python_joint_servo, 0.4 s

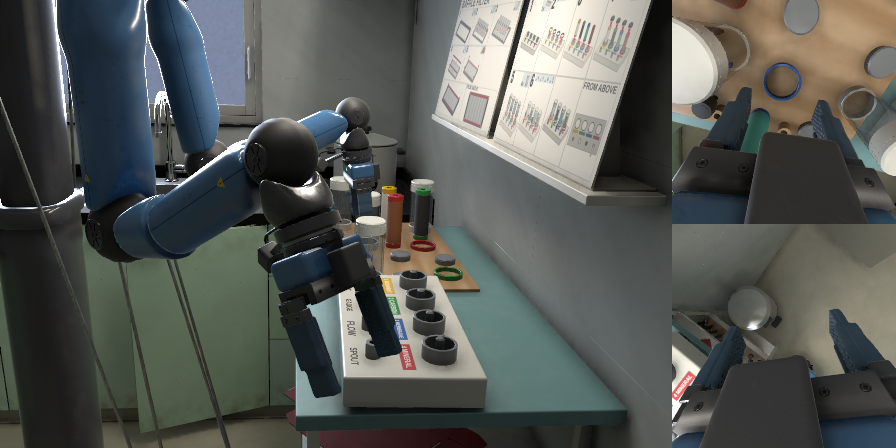R joints 42 -5 127 0 -94 1, 376 -484 178, 34 -32 -88, -68 -73 0, 94. L joints 10 4 110 0 -106 -3, 467 285 117, 13 2 -99, 13 -99 -1, 68. Torso joints 800. Base. Camera 310 -1028 486, 7 96 -28, 100 -7 2
right.servo_j([0.734, -0.086, 2.208, -0.009, -1.632, 0.010])
right.gripper.move(0.094)
left.servo_j([0.174, 0.061, 1.924, -0.002, -1.856, -0.048])
left.gripper.move(0.068)
torso.move(0.800)
base.move(0.000, 0.000, 0.000)

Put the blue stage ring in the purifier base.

right.servo_j([0.734, -0.088, 2.211, -0.009, -1.632, 0.010])
left.servo_j([0.175, 0.095, 1.682, 0.000, -1.770, -0.047])
